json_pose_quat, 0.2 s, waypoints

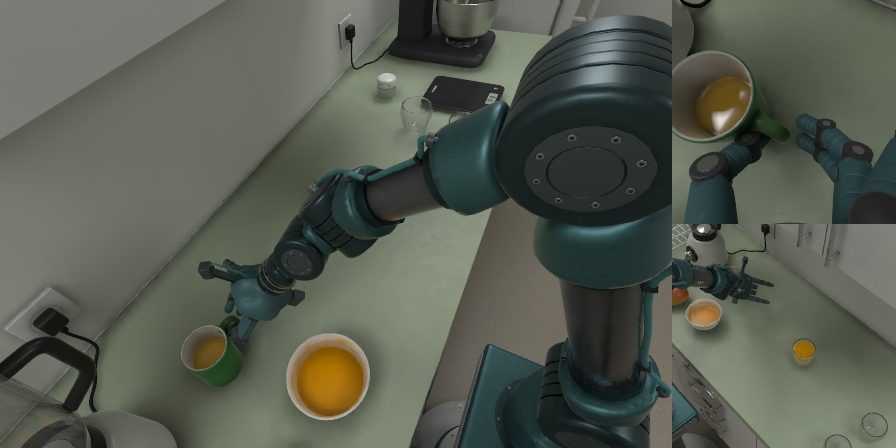R 577 120 68, 54 35 -76, 51 -86 -3, 23, tips 0 -22 144, 35 102 129, 12 19 146, -12 19 146, -35 102 129. Camera 229 263 666, 36 -53 -77, -88 -47 -10
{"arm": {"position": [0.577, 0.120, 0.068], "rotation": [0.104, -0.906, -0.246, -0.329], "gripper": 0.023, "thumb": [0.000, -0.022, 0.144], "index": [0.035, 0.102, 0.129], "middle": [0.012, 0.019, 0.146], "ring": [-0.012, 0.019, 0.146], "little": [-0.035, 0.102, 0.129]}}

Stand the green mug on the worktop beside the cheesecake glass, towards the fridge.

{"arm": {"gripper": 0.016, "thumb": [0.000, -0.018, 0.144], "index": [0.035, 0.103, 0.129], "middle": [0.012, 0.015, 0.146], "ring": [-0.012, 0.016, 0.146], "little": [-0.035, 0.103, 0.129]}}
